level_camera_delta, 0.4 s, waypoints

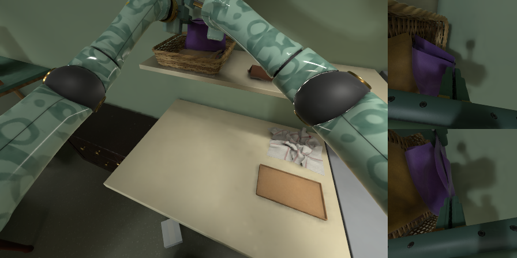R 80 122 625, 9 33 94, 15 -94 31, 3. L -21 119 671, 43 34 84, 15 -94 30, 3. Base. Head 6 46. Camera 1405, 0 72 70, 100 0 0

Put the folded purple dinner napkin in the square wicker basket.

R494515483476499512497 L492515482476498512497 B500500500
